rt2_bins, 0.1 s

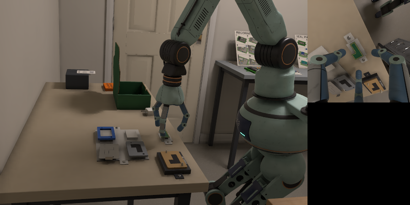R 388 206 45, 1 0 -100, -61 79 0, 71, tips 0 -44 146, 38 22 146, -38 22 147. Camera 519 1129 439, -8 -95 -32, -100 6 8

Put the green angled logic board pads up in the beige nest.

0 129 128 125 128 128 128 140 128 133 128 123 125 128 133 126 128
